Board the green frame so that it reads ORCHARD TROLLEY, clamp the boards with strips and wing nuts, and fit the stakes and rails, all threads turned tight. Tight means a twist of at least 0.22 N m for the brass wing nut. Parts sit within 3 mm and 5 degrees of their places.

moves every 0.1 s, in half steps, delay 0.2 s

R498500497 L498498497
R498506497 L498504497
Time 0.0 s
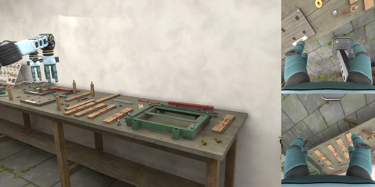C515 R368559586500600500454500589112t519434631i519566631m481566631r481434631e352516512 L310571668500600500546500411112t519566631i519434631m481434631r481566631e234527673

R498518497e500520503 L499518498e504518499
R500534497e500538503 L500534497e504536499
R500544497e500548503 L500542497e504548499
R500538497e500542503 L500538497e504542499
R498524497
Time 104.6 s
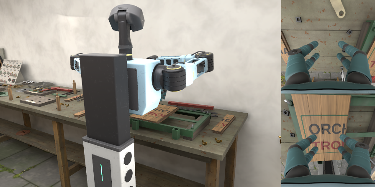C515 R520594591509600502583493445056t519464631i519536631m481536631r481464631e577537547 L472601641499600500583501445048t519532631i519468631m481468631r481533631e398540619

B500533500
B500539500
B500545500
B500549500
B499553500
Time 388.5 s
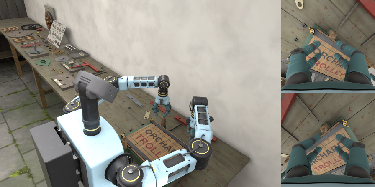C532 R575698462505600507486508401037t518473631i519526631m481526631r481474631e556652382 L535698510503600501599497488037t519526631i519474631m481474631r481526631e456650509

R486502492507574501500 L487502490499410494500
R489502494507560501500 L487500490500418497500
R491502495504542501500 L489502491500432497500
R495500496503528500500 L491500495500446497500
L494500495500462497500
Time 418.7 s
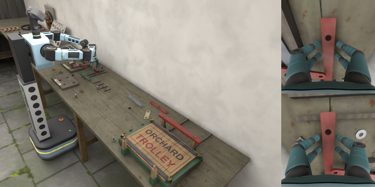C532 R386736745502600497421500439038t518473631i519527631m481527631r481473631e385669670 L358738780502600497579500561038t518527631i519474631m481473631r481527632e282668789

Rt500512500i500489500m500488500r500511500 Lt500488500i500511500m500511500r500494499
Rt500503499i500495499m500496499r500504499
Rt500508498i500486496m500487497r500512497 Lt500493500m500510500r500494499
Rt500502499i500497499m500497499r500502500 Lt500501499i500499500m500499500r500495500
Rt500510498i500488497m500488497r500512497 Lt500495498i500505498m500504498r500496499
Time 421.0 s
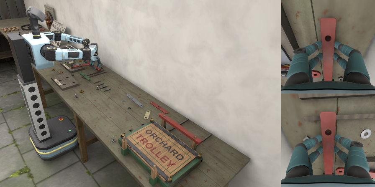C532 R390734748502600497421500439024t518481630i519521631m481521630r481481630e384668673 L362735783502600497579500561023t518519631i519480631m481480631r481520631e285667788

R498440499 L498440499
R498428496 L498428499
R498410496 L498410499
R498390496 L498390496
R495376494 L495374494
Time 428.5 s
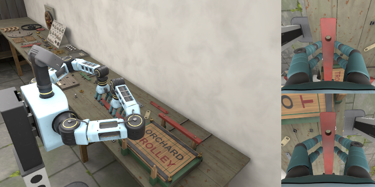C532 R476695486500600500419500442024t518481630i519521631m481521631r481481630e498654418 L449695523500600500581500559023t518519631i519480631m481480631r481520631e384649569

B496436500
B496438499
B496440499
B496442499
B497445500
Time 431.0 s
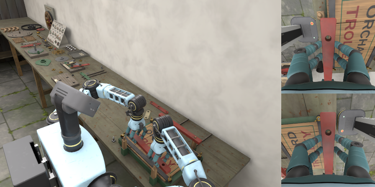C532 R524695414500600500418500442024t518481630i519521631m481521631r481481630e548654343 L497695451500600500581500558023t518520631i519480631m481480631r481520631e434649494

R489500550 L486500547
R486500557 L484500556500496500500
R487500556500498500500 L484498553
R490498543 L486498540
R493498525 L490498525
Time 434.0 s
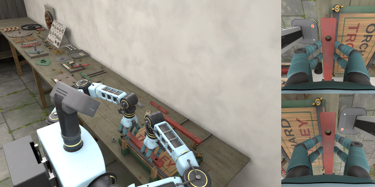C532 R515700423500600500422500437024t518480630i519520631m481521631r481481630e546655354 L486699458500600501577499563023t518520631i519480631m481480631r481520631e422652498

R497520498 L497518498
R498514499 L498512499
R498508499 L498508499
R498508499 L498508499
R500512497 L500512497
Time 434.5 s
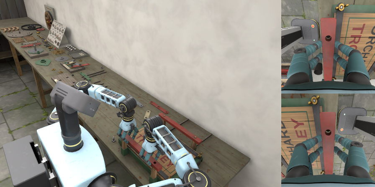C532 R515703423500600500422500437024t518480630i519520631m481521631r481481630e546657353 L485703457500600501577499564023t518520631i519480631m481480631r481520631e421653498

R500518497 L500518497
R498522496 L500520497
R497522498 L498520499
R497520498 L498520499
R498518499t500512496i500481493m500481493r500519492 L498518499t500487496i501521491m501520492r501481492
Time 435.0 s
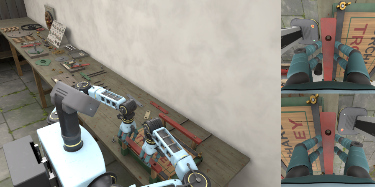C532 R515707423500600500422500437024t518480630i519520631m481521631r481481630e546659353 L485707457500600501577499564023t518520631i519480631m481480631r481520631e421655498

Rt500504499i500493498m500493498r500507498 Lt500496499i500507498m500507498r500493498
Rt500499500i500501500m500501500r500499500 Lt500501500i500499500m500499500r500501500
R500500497502498501500t500497500i500503500m500503500r500497500 Lt500503500i500497500m500497500r500503500
Rt500495500i500505500m500504500r500495500 Lt500505500i500495500m500495500r500505500
Lt500506500i500494500m500494500r500506500
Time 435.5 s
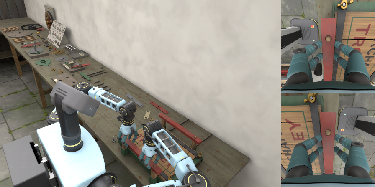C532 R515709423500600500423500437029t518478631i519523631m481523631r481478630e546660353 L485709457500600501577499564029t518523631i519478631m481478631r481523631e421656498

R498500499500500500500i500502500 Li500496500m500496500r500504500
Rt500498500i500501500m500502500r500498500 Lt500502500
Ri500501500
hold
Rr500499500
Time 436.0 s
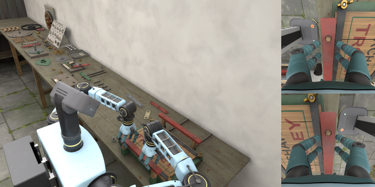C532 R515709423500600500423500437037t518473631i519527631m481527631r481474630e546660353 L485709457500600501577499564038t518528631i519473631m481473631r481527631e421656498

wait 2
R498490499 L500492497
R500480497 L497482498
R500464497 L497464498
R501448496 L496450499
R507436488 L491436508
R514430478 L482430519e479470501
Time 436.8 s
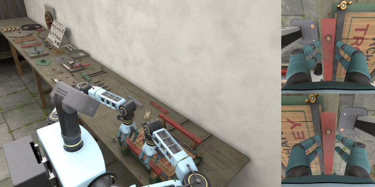C532 R515706423500600501423500437037t518473631i519527631m481527631r481474630e546658353 L485705457500600501577499564038t518528631i519473631m481473631r481527631e421654498

R525424468 L475426529e469468501
R528424464 L470426532
R527432465e502460468 L471434531
R522444469e500454467 L475444526
R516460477 L481460518
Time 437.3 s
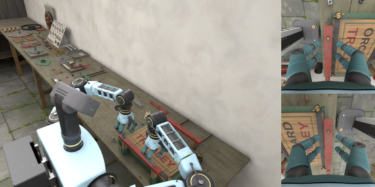C532 R519691418499600501423500437037t518473631i519527631m481527631r481474630e547651347 L481691462501600501577499564038t518528631i519473631m481473631r481527631e414648499

R509472485 L489472511
L494486505
hold
R500498497
hold
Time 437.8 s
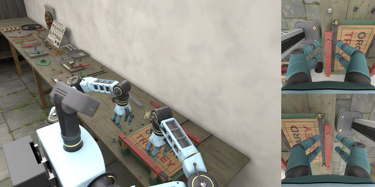C532 R522684414499600501423500437037t518473631i519527631m481527631r481474630e547646343 L478684466500600501577499564038t518528631i519473631m481473631r481527631e412647499

hold
hold
hold
hold
hold
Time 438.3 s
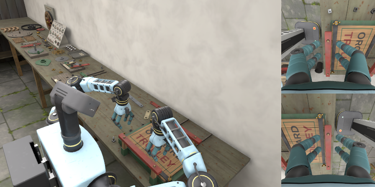C532 R522684414499600501423500437037t518473631i519527631m481527631r481474630e547646343 L478684466500600501577499564038t518528631i519473631m481473631r481527631e412647499

hold
hold
hold
hold
hold
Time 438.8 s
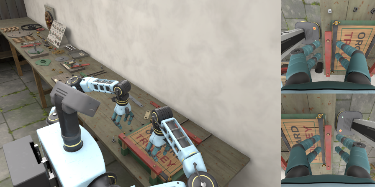C532 R522684414499600501423500437037t518473631i519527631m481527631r481474630e547646343 L478684466500600501577499564038t518528631i519473631m481473631r481527631e412647499

done
